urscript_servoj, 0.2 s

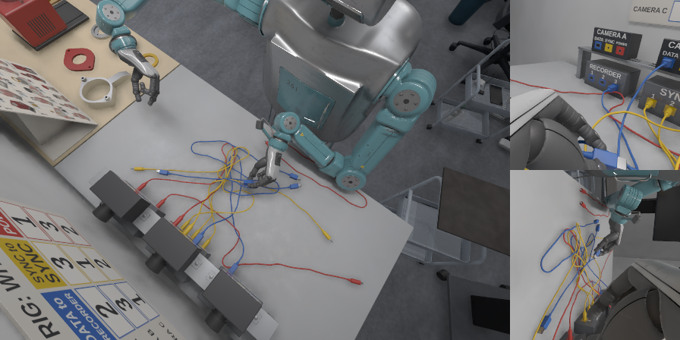R joints 142 92 -130 102 139 -62 -128, 483 -375 177, 65 24 -72, -35 94 0, 12, tips 15 28 124, 15 66 125, 6 43 74. L joints 33 10 -72 123 -43 -108 129, 451 24 58, 68 -37 -63, -52 -85 -6, 0, tips 6 -37 123, 17 -57 125, 7 -45 63. Torso joints 195. Base. Camera 659 174 809, -31 -20 -93, -62 78 4
servoj([2.4760, 1.6005, -2.2700, 1.7884, 2.4295, -1.0874, -2.2386]) # right
rq_move(224) # right
set_thumb([0.015, 0.028, 0.124]) # right
set_index([0.015, 0.066, 0.125]) # right
set_middle([0.006, 0.043, 0.074]) # right
servoj([0.5721, 0.1807, -1.2589, 2.1441, -0.7503, -1.8866, 2.2570]) # left
rq_move(255) # left
set_thumb([0.006, -0.037, 0.123]) # left
set_index([0.017, -0.057, 0.125]) # left
set_middle([0.007, -0.045, 0.063]) # left
set_torso([0.195])
set_base([0.000, 0.000, 0.0000])

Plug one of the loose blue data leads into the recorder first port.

servoj([2.4773, 1.6015, -2.2683, 1.7899, 2.4274, -1.0885, -2.2354]) # right
servoj([0.4338, 0.1777, -1.1186, 2.1690, -0.8972, -1.8711, 2.2049]) # left
set_thumb([0.019, -0.073, 0.105]) # left
set_index([0.023, -0.023, 0.104]) # left
set_base([0.000, 0.000, 0.0001])
